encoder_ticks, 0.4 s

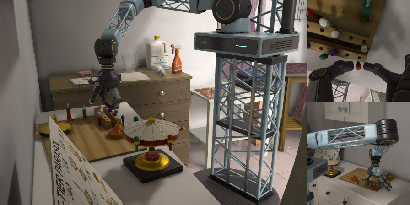R joints 78 78 61 115 -91 59 124, 548 -288 842, 0 1 -100, 0 -100 -1, 23, tips 0 -24 158, 30 124 157, 0 22 160, -30 125 157. Torso joints 635. Base. Camera 1204 899 1283, -58 -76 -30, -79 61 -2
2941,2940,2746,3359,1013,2721,3458,23,0,-24,158,30,124,157,0,22,160,-30,125,157,635,0,0,2048

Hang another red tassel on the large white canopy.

2942,2940,2746,3360,1011,2720,3459,15,0,-19,158,30,124,157,0,17,160,-30,125,157,635,0,0,2048
